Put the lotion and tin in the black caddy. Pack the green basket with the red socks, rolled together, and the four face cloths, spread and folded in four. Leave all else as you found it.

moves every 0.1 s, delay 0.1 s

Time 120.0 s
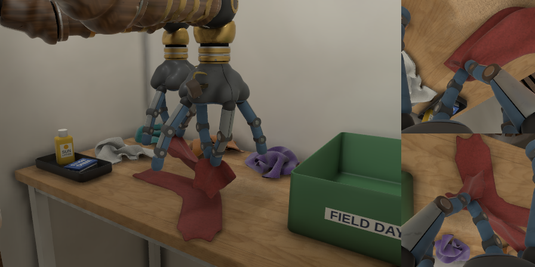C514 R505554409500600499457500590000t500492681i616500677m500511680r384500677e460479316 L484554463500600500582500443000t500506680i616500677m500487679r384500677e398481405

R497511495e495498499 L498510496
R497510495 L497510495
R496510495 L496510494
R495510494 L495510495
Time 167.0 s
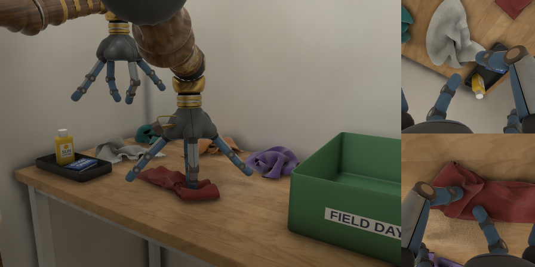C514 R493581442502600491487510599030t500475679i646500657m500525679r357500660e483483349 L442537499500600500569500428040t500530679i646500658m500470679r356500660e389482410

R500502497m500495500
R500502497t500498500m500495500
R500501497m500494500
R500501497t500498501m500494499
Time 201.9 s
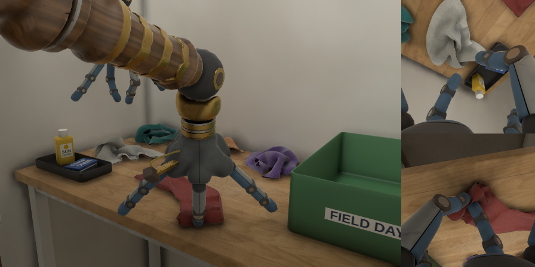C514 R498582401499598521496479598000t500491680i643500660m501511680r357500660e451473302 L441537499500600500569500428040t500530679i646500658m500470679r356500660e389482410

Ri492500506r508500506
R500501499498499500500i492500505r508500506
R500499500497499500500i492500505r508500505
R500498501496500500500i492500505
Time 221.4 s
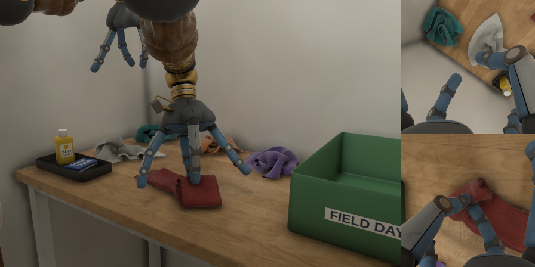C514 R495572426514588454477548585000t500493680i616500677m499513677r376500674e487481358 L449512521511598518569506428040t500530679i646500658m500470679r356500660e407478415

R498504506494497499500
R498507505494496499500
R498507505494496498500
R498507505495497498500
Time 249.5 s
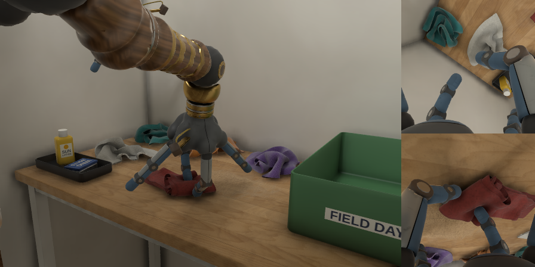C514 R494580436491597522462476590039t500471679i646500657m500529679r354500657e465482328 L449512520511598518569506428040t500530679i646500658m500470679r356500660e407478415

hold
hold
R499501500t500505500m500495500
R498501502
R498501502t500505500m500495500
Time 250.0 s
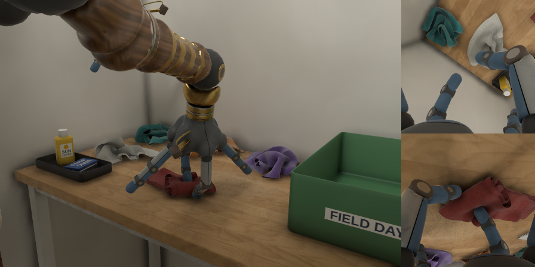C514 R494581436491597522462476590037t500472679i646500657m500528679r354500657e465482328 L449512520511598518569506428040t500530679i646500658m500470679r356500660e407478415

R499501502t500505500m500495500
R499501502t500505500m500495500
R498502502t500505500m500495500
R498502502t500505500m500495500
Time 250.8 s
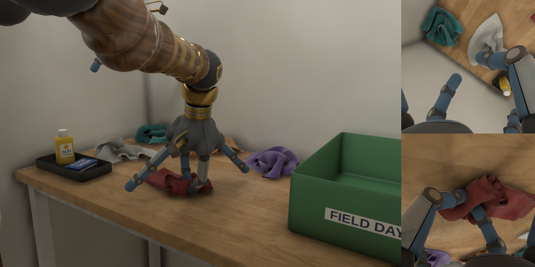C514 R493581439491597522462476589015t500484680i646500657m500519678r354500657e467482329 L449512520511598518569506428040t500530679i646500658m500470679r356500660e407478415

R498502503t500507499
Rt500507499
Rt500502499
Rt500510493i498500502m500488494r503500503
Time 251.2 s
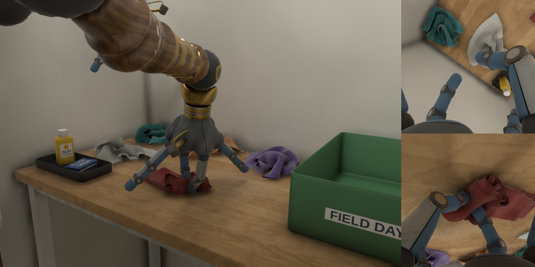C514 R493581440491597522463476590011t500489680i646500657m500520678r354500657e468482330 L449512520511598518569506428040t500530679i646500658m500470679r356500660e407478415

Rt500519488i494500505m500475486r507500506
Rt500524484i491500508m500468479r507500506
R499502499t500521485i492500507m500470480r508500506
Ri492500506r508500506
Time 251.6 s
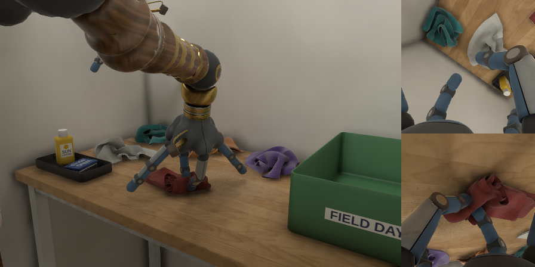C514 R493581440491597522463476589005t500493678i641500662m501518677r359500662e468482330 L449512520511598518569506428040t500530679i646500658m500470679r356500660e407478415

Ri492500506r508500506
R499502498t500520486m499471481r508500505
Ri498500501r508500505
Rr508500505
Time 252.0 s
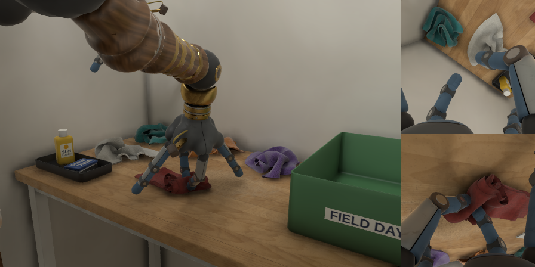C514 R493581441491597522463476589004t500493677i630500670m501517677r369500669e468482330 L449512520511598518569506428040t500530679i646500658m500470679r356500660e407478415

R499501499499499499500r508500504
R498499499498498499500i497500502
R497497500496498498500i495500503r504500502
R497495501496497498500r505500502
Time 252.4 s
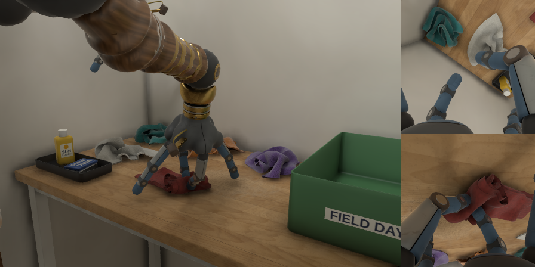C514 R492581441491597521461477589004t500493677i629500671m501517677r379500675e468482331 L449512520511598518569506428040t500530679i646500658m500470679r356500660e407478415

R496494502495496498500i498500501
R496493503495496497500i498500501
R496492503495496497500
R496491502495496498500i498500501
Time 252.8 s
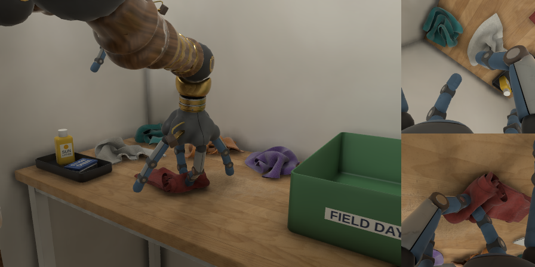C514 R491579441494599514456485589004t500493677i624500674m501517676r384500677e471483333 L449512520511598518569506428040t500530679i646500658m500470679r356500660e407478415

R497492502495496498500i498500501
R497492502495496498500
R497492503495495497500i498500501
R496493503495495497500
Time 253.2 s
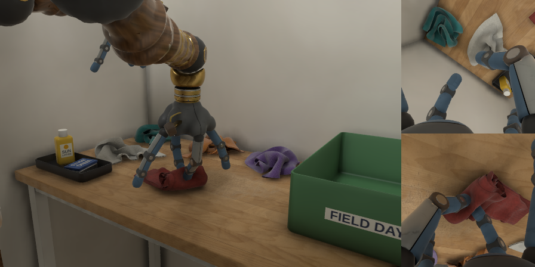C514 R490576442497600507451492587004t500493677i622500675m500517676r384500677e474483337 L449512520511598518569506428040t500530679i646500658m500470679r356500660e407478415

R495493504495496497500
R493494504495496497500i499500500
R493494505495496497500
R493495505495496497500i498500500
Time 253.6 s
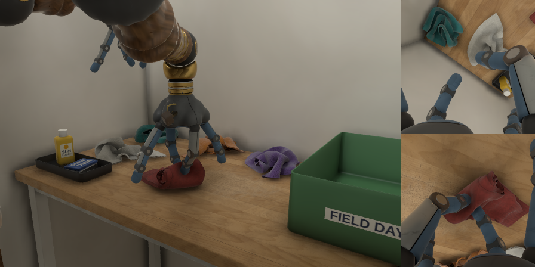C514 R488572444502600499444502583004t500493678i620500675m500516676r384500677e478483343 L449512520511598518569506428040t500530679i646500658m500470679r356500660e407478415

R493495505495496497500i497500501
R492495504495496497500i496500502
R493494505496496497500
R492494505496496497500
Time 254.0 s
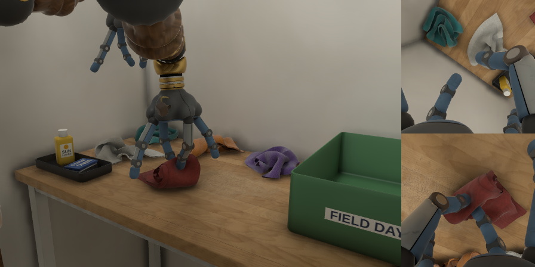C514 R485571446507599492440510579004t500493678i618500676m500516676r384500677e483483349 L449512520511598518569506428040t500530679i646500658m500470679r356500660e407478415

R493495504496497498500
R495495503496497498500
R496496503497497498500
R497497502498498499500
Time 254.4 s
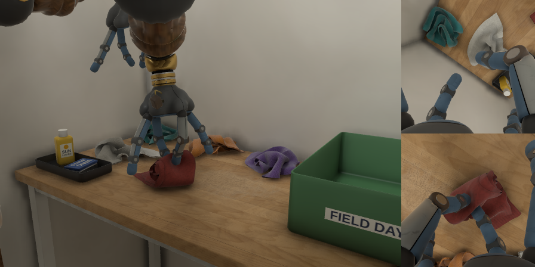C514 R482568449512598486436519575004t500493678i615500677m500516676r384500677e486482356 L449512520511598518569506428040t500530679i646500658m500470679r356500660e407478415

R498499500
hold
hold
hold
hold
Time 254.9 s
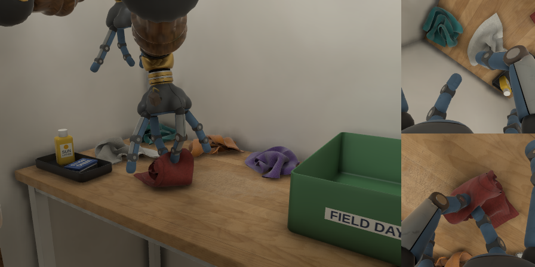C514 R481568449513598484435521573004t500492678i615500677m500516676r384500677e487481358 L449512520511598518569506428040t500530679i646500658m500470679r356500660e407478415

R499499500499499499500
R497499501498498498500
R495500502498497497500
R493501503497497497500
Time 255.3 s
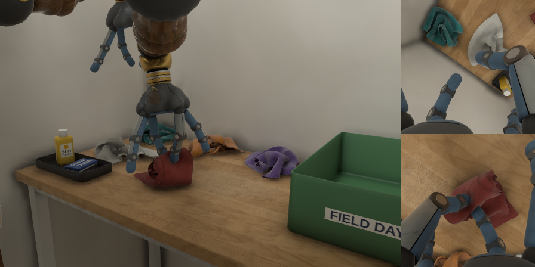C514 R481568450516597483434523571004t500492678i615500677m500516676r384500677e487481360 L449512520511598518569506428040t500530679i646500658m500470679r356500660e407478415

R493500505496496496500
R492500505496496496500
R492500505496496496500
R493500505496495496500
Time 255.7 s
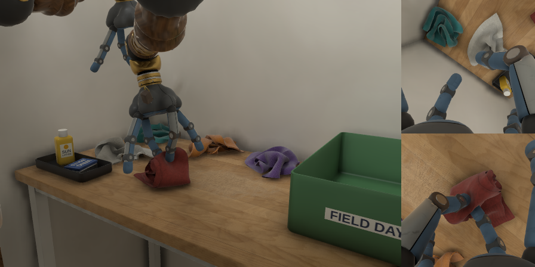C514 R477568452523595478432531566004t500492678i615500677m499516676r384500677e489479368 L449512521511598518569506428040t500530679i646500658m500470679r356500660e407478415

R492500505496495496500
R492500504496496496500
R493501504496496496500
R493503504497495496500
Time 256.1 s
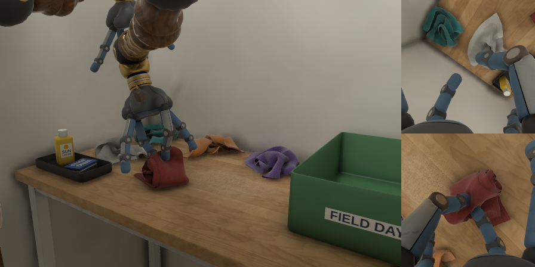C514 R474569454531591474430540559004t500492678i615500677m499515676r384500677e489475378 L449512521511598518569506428040t500530679i646500658m500470679r356500660e407478415

R494505503497494496500
R495506502497494497500
R496507502498494497500
R496508501498494497500
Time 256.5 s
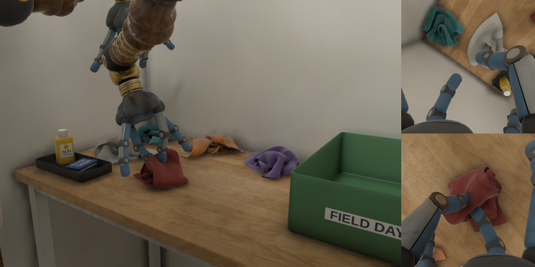C514 R472571456539588473428547550003t500492678i615500677m499515676r384500677e486472386 L449512521511598518569506428040t500530679i646500658m500470679r356500660e407478415

R495507501498495497500t500522485
R496506501499496497500
R498504501499496498500
R498503500499497499500
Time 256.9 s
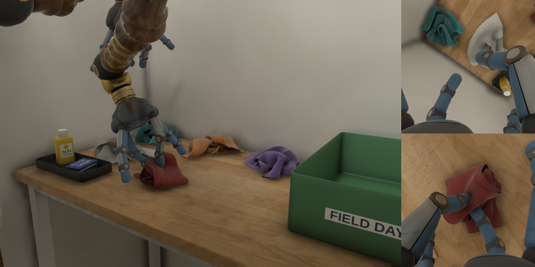C514 R471575457546585473427553543003t500492678i615500677m499515676r384500677e482469392 L449512521511598518569506428040t500530679i646500658m500470679r356500660e407478415

hold
hold
hold
hold
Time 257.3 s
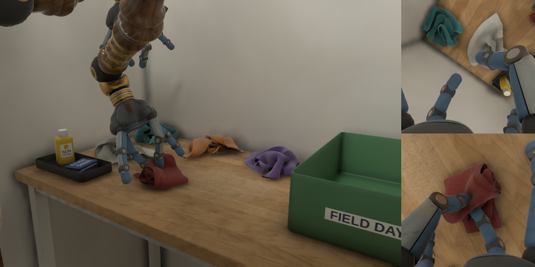C514 R470575458546585474426553541003t500492678i615500677m498515676r384500677e481468394 L449512521511598518569506428040t500530679i646500658m500470679r356500660e407478415

hold
R501499499
hold
R501499498
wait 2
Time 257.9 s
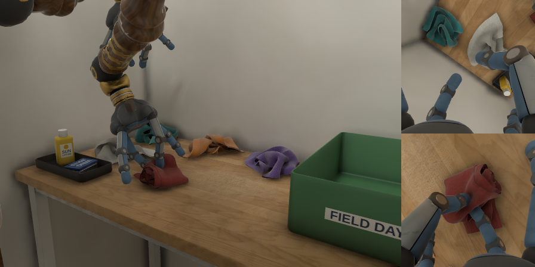C514 R470575458546585474426553541003t500492678i615500677m498515676r384500677e481468393 L449512521511598518569506428040t500530679i646500658m500470679r356500660e407478415

hold
Rt500519487i503500498m502476485r498500499
R500499499t500506493i515500492m502488493r486500493
Rt500491499i517500491m501502501r478500487
R500499499t500487500i521500487m501508503r481500488
Rt500488501i516500489m501510504r484500488
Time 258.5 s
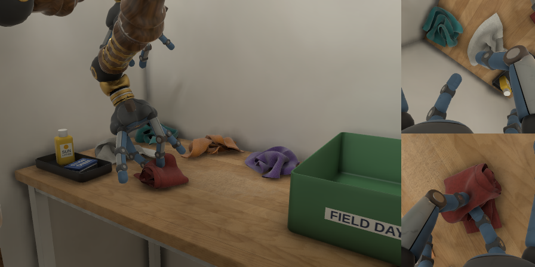C514 R470575458546585474426553541005t500489678i624500673m499514675r376500673e481468393 L449512521511598518569506428040t500530679i646500658m500470679r356500660e407478415

Rt500492501i512500491m501508503r489500491
Rt500498501i507500494m500503501
R500499499m500500501
Rt500502499i501500499m500496498r499500500
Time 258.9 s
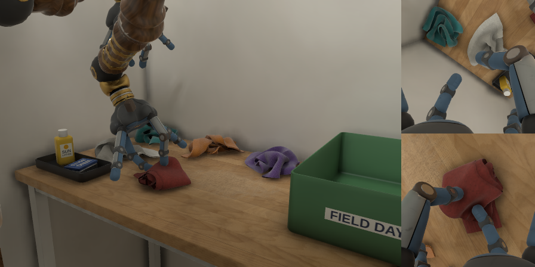C514 R470575458546585474426553541028t500476679i644500659m500524679r355500658e481468394 L449512521511598518569506428040t500530679i646500658m500470679r356500660e407478415

R499498499t500506497i497500502m500491496r504500504
Ri493500506r508500506
Rt500503499i492500506r508500506
R500499499i492500506m500499500r508500506
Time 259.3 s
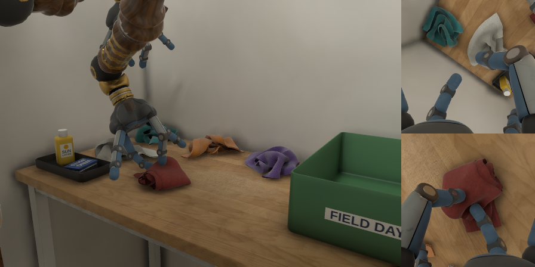C514 R470575458546585474426553541016t500481677i642500661m500517676r358500661e481468394 L449512521511598518569506428040t500530679i646500658m500470679r356500660e407478415

Rt500498501i492500506m500502501r507500505
Ri494500504m500503502
Rt500498501i498500501r502500501
Ri503500498m500503501r497500499
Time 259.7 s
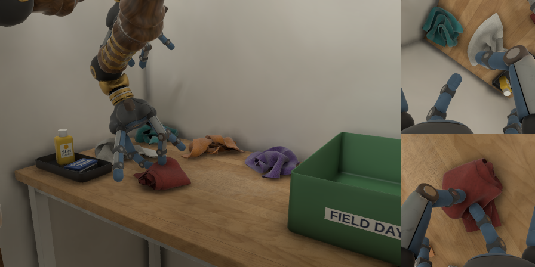C514 R470575458546585474426553541017t500480677i633500668m500517676r367500668e481468394 L449512521511598518569506428040t500530679i646500658m500470679r356500660e407478415

Rt500499501i506500496m500502501r495500497
R499497499t500498501i505500496m500503501r496500497
R498494500501500502500t500494501i506500495m500507501r495500496
R496490501502500503500t500489501i508500494m500513501r491500492
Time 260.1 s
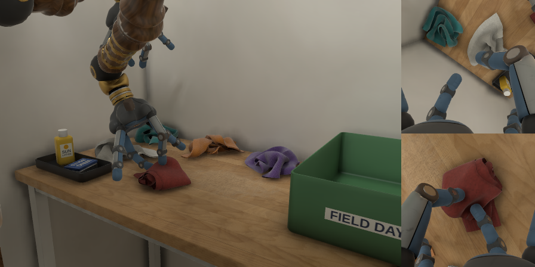C514 R469574458546585474426553541021t500479678i636500665m500520678r365500667e481468394 L449512521511598518569506428040t500530679i646500658m500470679r356500660e407478415

R494486502503500504500t500488501i508500494m500513501r489500491
R494485502503500506500t500492500r491500492e512505490
R498487500504500507500m500505500r495500496e514507485
R502489498505500508500r497500497
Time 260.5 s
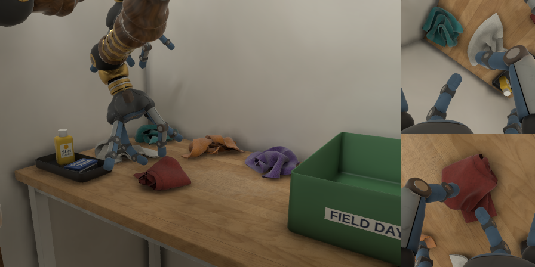C514 R467570459541588477423548543045t500467679i645500658m500532679r359500662e485471389 L449512521511598518569506428040t500530679i646500658m500470679r356500660e407478415

R505492496505500509500
R506494495505500510500
R506495495506500510500
R507495495506500509500
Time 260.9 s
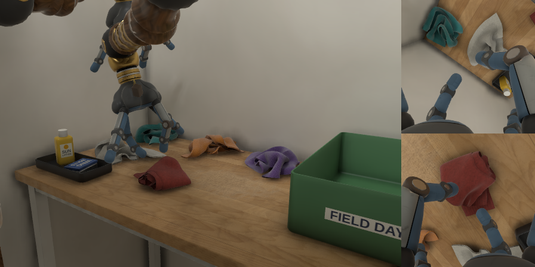C514 R468565459527595484417531546050t500465679i646500658m500535679r354500658e489476376 L449512521511598518569506428040t500530679i646500658m500470679r356500660e407478415

R508495494505500509500
R510495493505500509500
R513495492506500509500
R514495491506500510500
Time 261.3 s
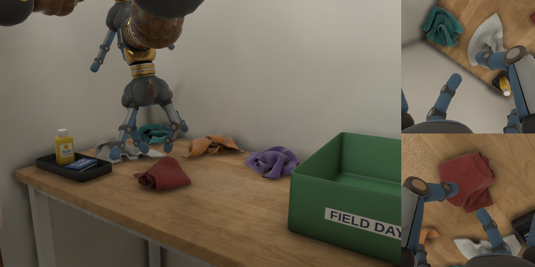C514 R470564458514599492414516548050t500465679i646500658m500535679r354500657e488480362 L449512520511598518569506428040t500530679i646500658m500470679r356500660e407478415

R514496491506501510500
R514496491505501509500
R513496491505500507500
R510497493504500506500
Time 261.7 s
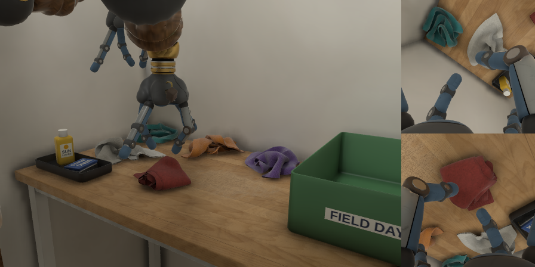C514 R477561454496600501413496549050t500465679i646500658m500535679r354500657e482483349 L449512520511598518569506428040t500530679i646500658m500470679r356500660e407478415

R507498494503500505500
R505499497502500503500
R502499498501500501500
hold
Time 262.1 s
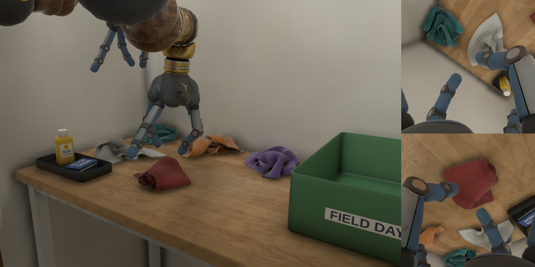C514 R480561452488599506413487548050t500465679i646500658m500535679r354500657e479483344 L449512520511598518569506428040t500530679i646500658m500470679r356500660e407478415

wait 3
R499500499
hold
hold
R499500500500501500500t500498500m500502500
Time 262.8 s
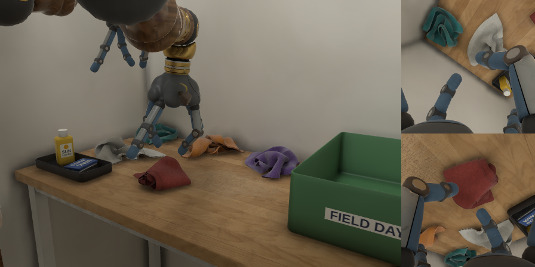C514 R480561452488599507414487548050t500465679i646500658m500535679r354500657e479483343 L449512520511598518569506428040t500530679i646500658m500470679r356500660e407478415

R498500500t500492500m500508500
R497500500499502499500t500487500m500513500
R496501500499503498500t500484500m500517500
R496502501499503498500t500483500m500518500
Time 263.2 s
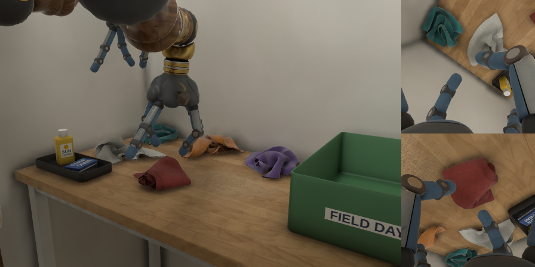C514 R479561452489599506415487550065t500457679i646500658m500542679r354500657e479483344 L449512520511598518569506428040t500530679i646500658m500470679r356500660e407478415

R496502501499503499500t500483500m500518500
R496502500499504499500t500483500m500518500
R495502500499504498500t500483500m500518500
R495501501499504498500m500513500
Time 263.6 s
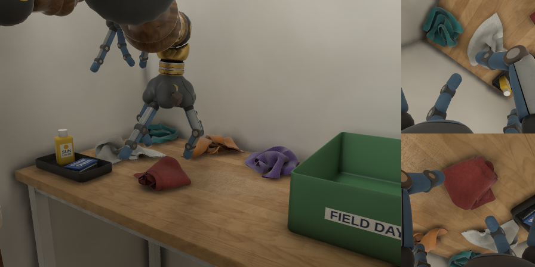C514 R478562453491599505417490554104t500438679i646500658m500561679r354500657e480483345 L449512520511598518569506428040t500530679i646500658m500470679r356500660e407478415

R495501501499503498500
R496502501499503498500
R496502500499504499500
R495502500499504499500
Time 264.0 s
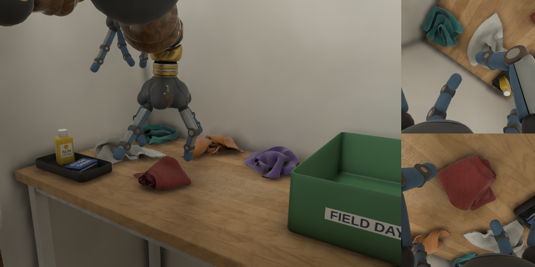C514 R476563454495600503420494560133t500424679i646500658m500576679r354500657e481483347 L449512520511598518569506428040t500530679i646500658m500470679r356500660e407478415

R495502501499503498500
R496502501499503498500
R496501501499504499500
R496501501499504499500
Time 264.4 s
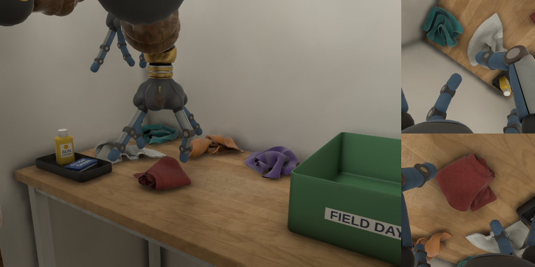C514 R474564454498600502424497564133t500424679i646500658m500576679r354500657e483482350 L449512520511598518569506428040t500530679i646500658m500470679r356500660e407478415

R496501500499503499500
R497501500499502499500
R498501500
hold
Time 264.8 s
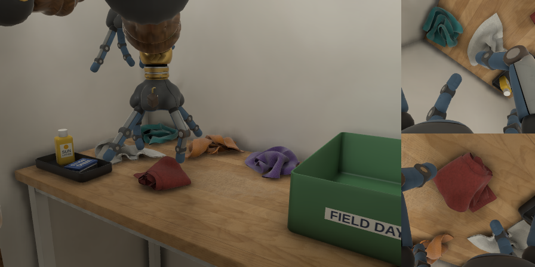C514 R472565455500600500427500568133t500424679i646500658m500576679r354500657e484482352 L449512520511598518569506428040t500530679i646500658m500470679r356500660e407478415

R499499499500500500500
hold
hold
R500502498
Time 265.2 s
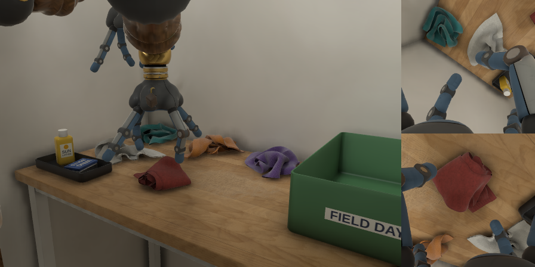C514 R472565455500600500427500568133t500424679i646500658m500576679r354500657e484482352 L449512520511598518569506428040t500530679i646500658m500470679r356500660e407478415

R500505498
R500508499
R500510499
R500512499
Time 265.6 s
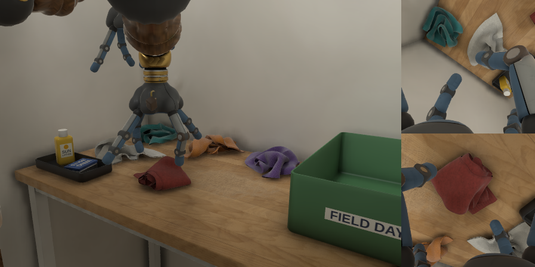C514 R472568455500600500427500568133t500424679i646500658m500576679r354500657e484482353 L449512520511598518569506428040t500530679i646500658m500470679r356500660e407478415

R500513499
R500513499
R500513499
R500513499
